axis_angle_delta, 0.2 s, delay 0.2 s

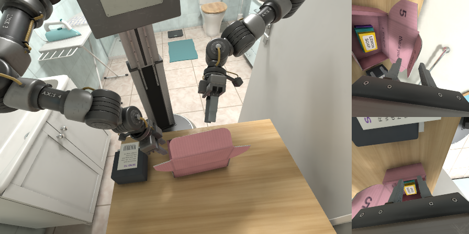R 499 -84 102, 6 35 -93, -99 17 0, 36. L 558 78 248, 68 -48 -55, 58 -11 81, 46. Base. Camera 835 -93 645, -63 15 -76, 36 92 -12

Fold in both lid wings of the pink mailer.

right position: -1.1 -9.5 5.5; rotation: -0.46 -0.19 0.87 7.5; gripper: 1.0
left position: 0.3 1.3 6.3; rotation: 0.40 0.88 -0.27 5.7; gripper: 2.6
base: 0.0 0.0 0.0
